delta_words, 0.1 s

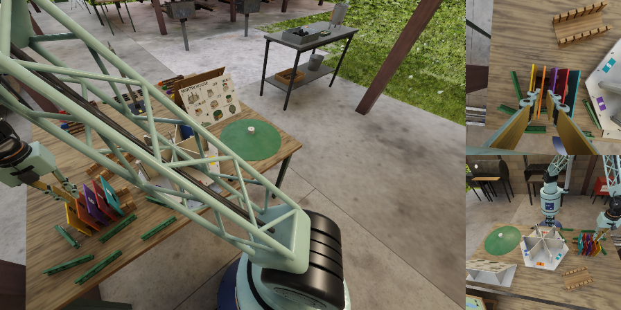R -654 642 359, 1 100 1, 80 -1 60, 18. Base. Camera 848, 0 74 67, 100 0 0

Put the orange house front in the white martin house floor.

R left 2 down 3 near 3 tipleft 1 B500500500
